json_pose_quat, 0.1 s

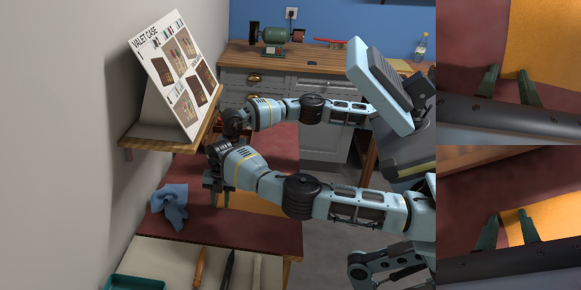R 687 -144 13, -2 -1 -100, -100 -7 2, 34. L 670 89 13, -3 1 -100, -100 -8 3, 34. Base. Camera 445 997 818, 22 -83 -52, -97 -26 2
{"right": {"position": [0.687, -0.144, 0.013], "rotation": [0.011, 0.732, -0.681, -0.003], "gripper": 0.034}, "left": {"position": [0.670, 0.089, 0.013], "rotation": [0.008, 0.734, -0.679, -0.013], "gripper": 0.034}, "base": [0.000, 0.000, 0.000]}

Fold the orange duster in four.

{"right": {"position": [0.688, -0.144, 0.011]}, "left": {"position": [0.670, 0.089, 0.010]}}
